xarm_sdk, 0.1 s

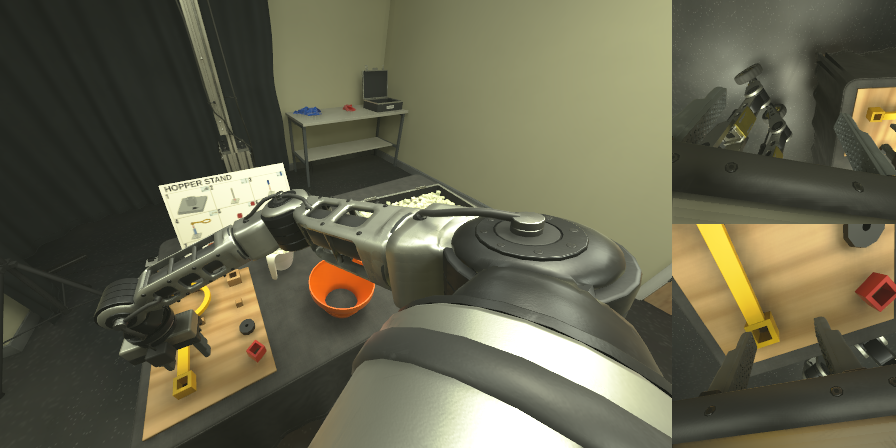R 470 -42 96, -2 -5 -100, -52 -85 5, 59. L 303 274 306, 0 0 -100, 75 -66 0, 110. Base. Camera 92 -69 616, 48 -63 -61, -80 -61 0
right.set_servo_cartesian([470.2, -41.7, 95.7, 176.9, -0.4, -31.4])
right.set_gripper_position(460)
left.set_servo_cartesian([303.2, 274.3, 306.0, 180.0, -0.1, 49.0])
left.set_gripper_position(850)
base.move(0.0, 0.0, 0.0)

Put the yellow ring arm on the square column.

right.set_servo_cartesian([470.9, -8.8, 87.7, 179.8, 0.0, -25.9])
